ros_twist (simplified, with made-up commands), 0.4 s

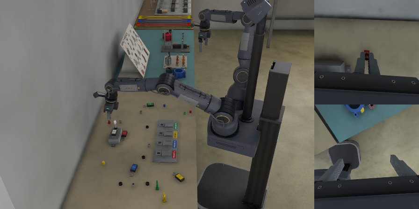R 377 -389 246, 0 0 -100, 0 -100 0, 110. L 698 348 58, 19 6 -98, 30 -95 0, 7. Base. Camera -231 1576 1177, 37 -74 -57, -90 -43 -3

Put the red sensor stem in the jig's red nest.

right_twist: {linear: {x: 0.000, y: 0.000, z: 0.000}, angular: {x: 0.00, y: 0.00, z: 0.00}}
right_gripper: {position: 0.110}
left_twist: {linear: {x: -0.111, y: 0.034, z: 0.183}, angular: {x: 0.00, y: 0.01, z: 0.02}}
left_gripper: {position: 0.007}
cmd_vel: {linear: {x: 0.000, y: 0.000}, angular: {z: 0.000}}
